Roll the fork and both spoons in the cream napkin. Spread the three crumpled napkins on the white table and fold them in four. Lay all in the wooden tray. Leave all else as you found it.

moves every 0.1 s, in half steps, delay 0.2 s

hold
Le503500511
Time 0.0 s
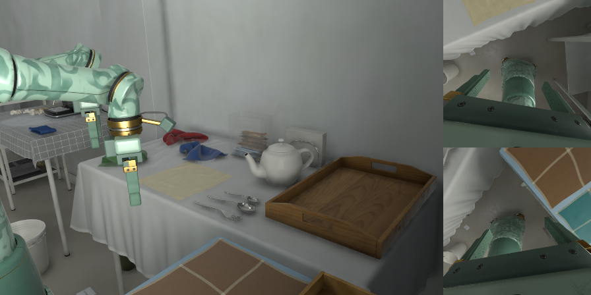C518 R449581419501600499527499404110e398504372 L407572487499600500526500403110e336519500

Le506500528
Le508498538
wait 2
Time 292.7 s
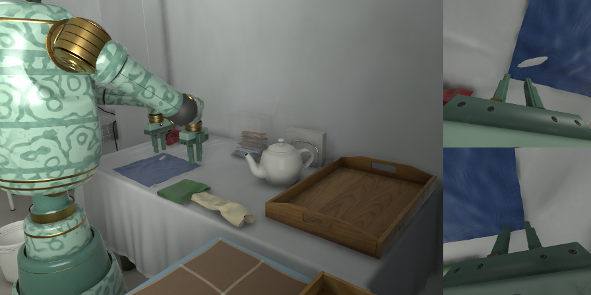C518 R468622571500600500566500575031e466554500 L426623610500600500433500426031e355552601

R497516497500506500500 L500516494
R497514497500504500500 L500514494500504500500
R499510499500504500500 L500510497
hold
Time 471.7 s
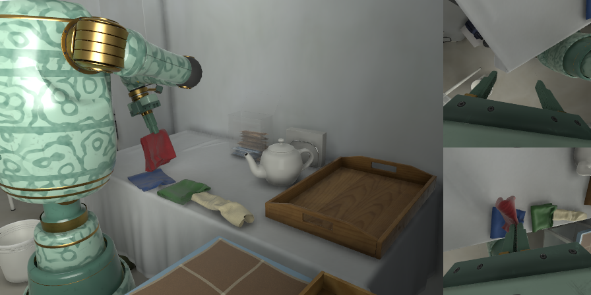C518 R439586549532593484579464450004e473529509 L361583589500600500502500400081e293501583

B499471500
B500483500
L497500503500500500500
hold
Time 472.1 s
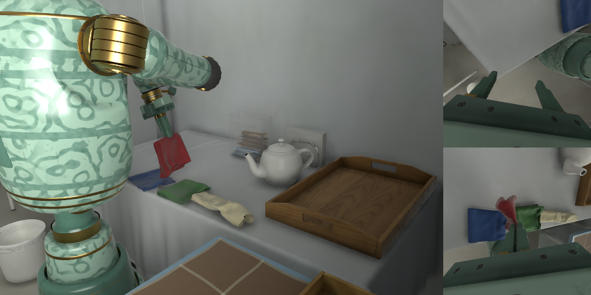C518 R451586537532593484579465450004e485529497 L373583577500600500502500400081e305501571

hold
hold
hold
hold
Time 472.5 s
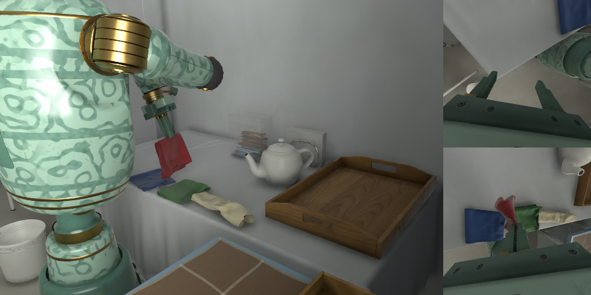C518 R452586536532593483579464451004e486529496 L374583576500600500502500400081e307501570

hold
hold
R503496494500496500500
R507492490500492500500
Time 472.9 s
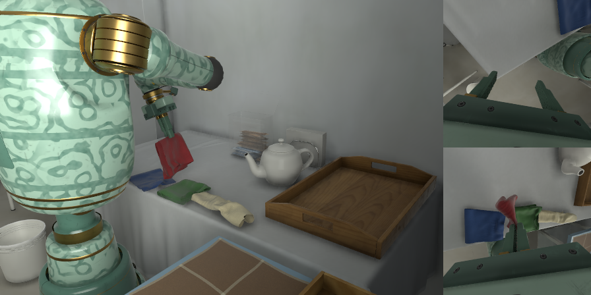C518 R452586536532593484579464450004e486529496 L374583576500600500502500400081e307501570

R512486484499488501500
R517480480499482501500
R522476474499476501500
R528474468499472501500e545474476
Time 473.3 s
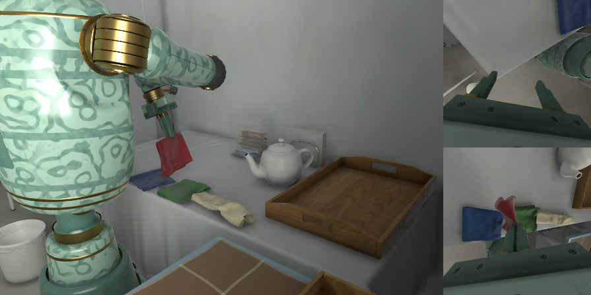C518 R453584534532593485582464455004e489528495 L374583576500600500502500400081e307501570

R532472464499470501500
R535472461499468501500
R537472458497466500500
R537474458497468500500
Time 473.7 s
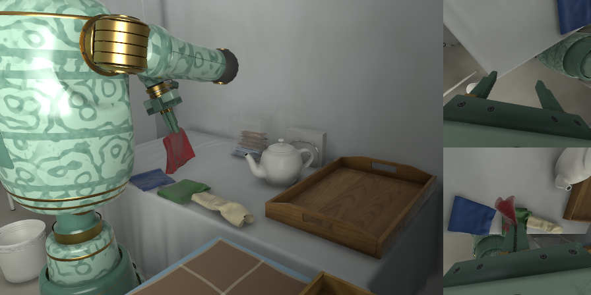C518 R459579528533594492590466472003e498524490 L374583576500600500502500400081e307501570

R539476460497470500500
R542480459497472500500e544484451
R544484459497474500500
R546486458500474500500
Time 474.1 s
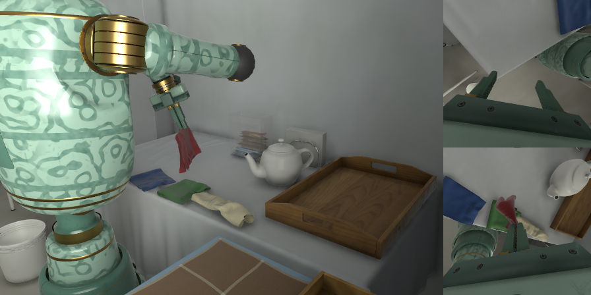C518 R467573519534594499594466495003e508522480 L374583576500600500502500400081e307501570

R549488455500474500500
R556488454500476500500
R561490451499476501500
R565490449500474500500
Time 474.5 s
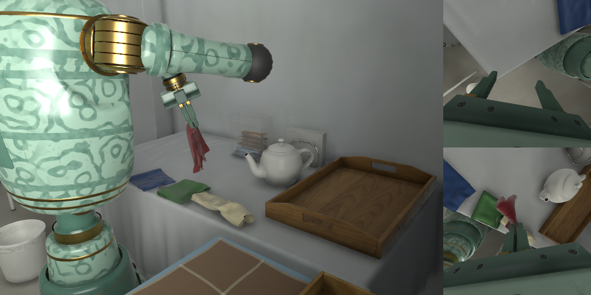C518 R476570510533594505593467514003e517522466 L374583576500600500502500400081e307501570

R567490448500476500500
R570490448500476500500
R572492447501476499500
R574494446500476497500
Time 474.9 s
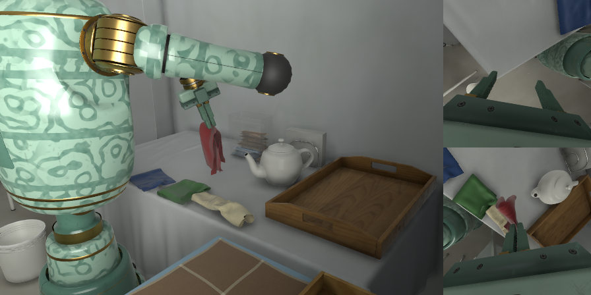C518 R490568499530595511589468531003e524526443 L374583576500600500502500400081e307501570

R575494447500478497500
R574494449501480499500
R571496452501482499500e475482393
R573496453503482497500
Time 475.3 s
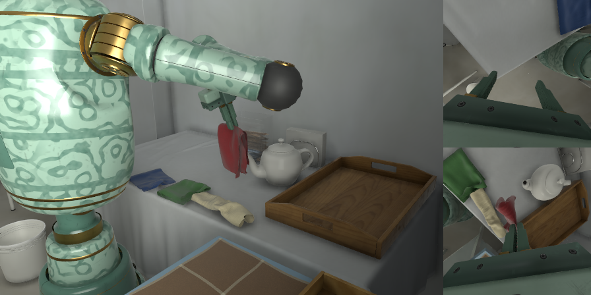C518 R506566488529594517583467546003e523528416 L374583576500600500502500400081e307501570

R575498459503484497500
R581498464500486497500
R593500470500486497500
R604500475503486497500
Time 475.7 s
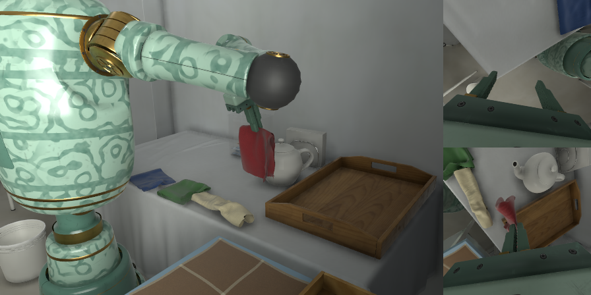C518 R521566478527594521576466555003e517521396 L374583576500600500502500400081e307501570

R608500479503488497500
R611498485501488496500
R602500489501490496500
R589500494501492499500
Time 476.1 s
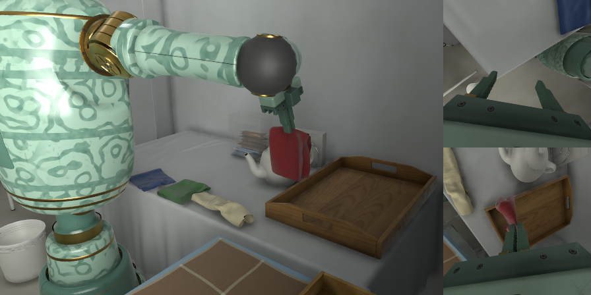C518 R543566473526593525570464562003e514515389 L374583576500600500502500400081e307501570

R565500496501494499500
R542500499500496497500
R518500501
hold
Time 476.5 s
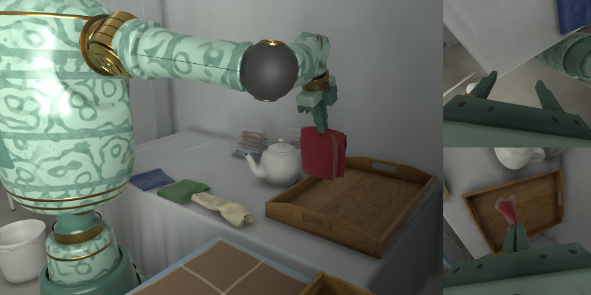C518 R562566471525593527565463566003e515518391 L374583576500600500502500400081e307501570

R499500501
hold
hold
hold
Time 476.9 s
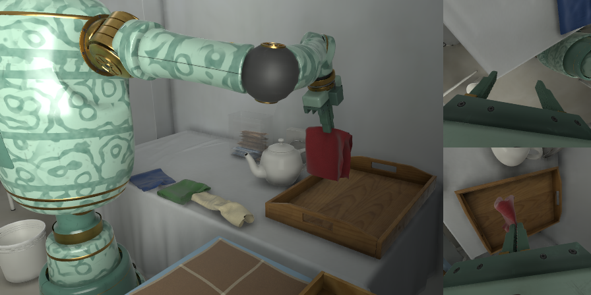C518 R564566471526593527564462567003e516519392 L374583576500600500502500400081e307501570

hold
hold
hold
hold
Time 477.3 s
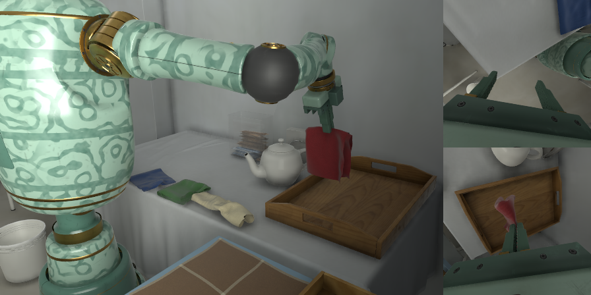C518 R564566471526593527564462567003e516519393 L374583576500600500502500400081e307501570

hold
R503500503
R507502507501500499500
R513506515504500496500
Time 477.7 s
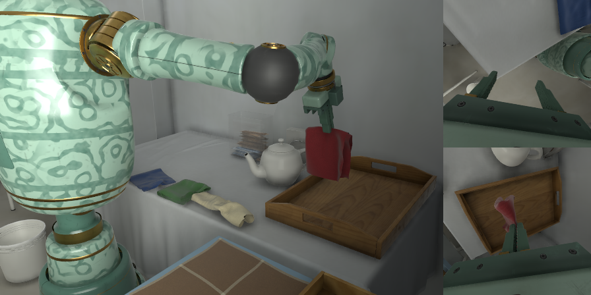C518 R564566471526593527564462567003e516519393 L374583576500600500502500400081e307501570

R519508524506500494500
R526510531507500493500
R531512538510500490500
R533516543513500490500
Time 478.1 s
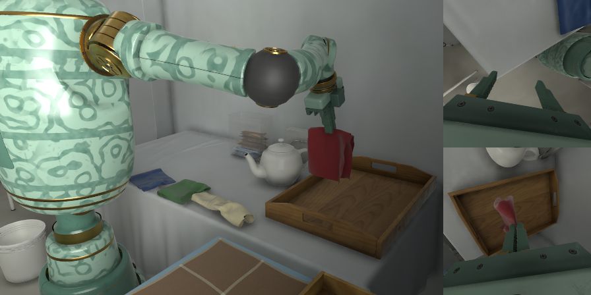C518 R567567474528591529563460566003e517521395 L374583576500600500502500400081e307501570

R539518546511500488500
R544518550512500487500
R545520554514500486500
R547522558515500484500
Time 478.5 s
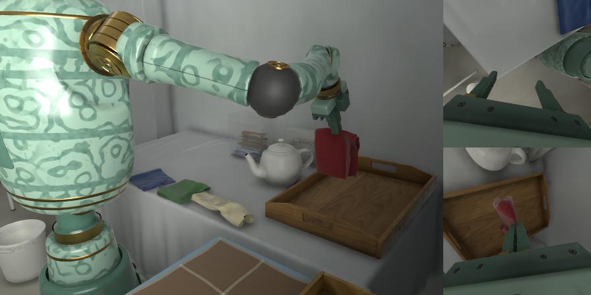C518 R575570483534587536560451563003e518528402 L374583576500600500502500400081e307501570

R547520558514502486500
R548520560514502486500
R548520560515500484500
R548520557515500484500
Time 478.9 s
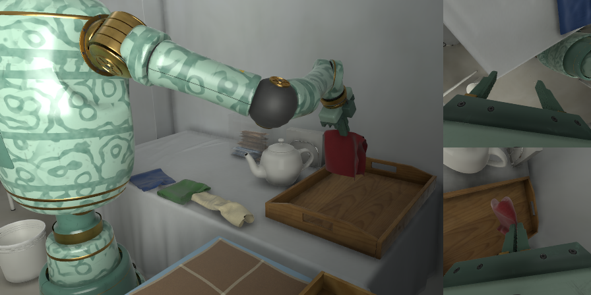C518 R585575495541580544555440558003e519535412 L374583576500600500502500400081e307501570

R545520554514500486500
R544518553514502486500
R541518550512502487500
R538514544511500488500
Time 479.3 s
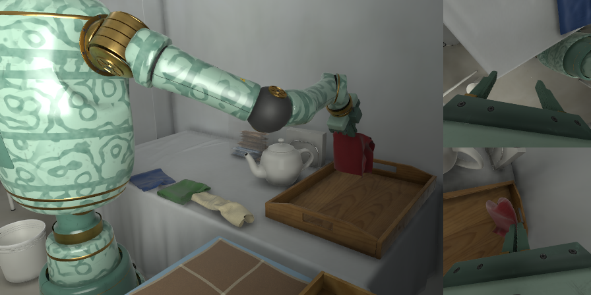C518 R595580507548571552549429551003e519541426 L374583576500600500502500400081e307501570

R533514540510500490500
R528510532508502491500
R523508525507502493500
R516504518506500494500
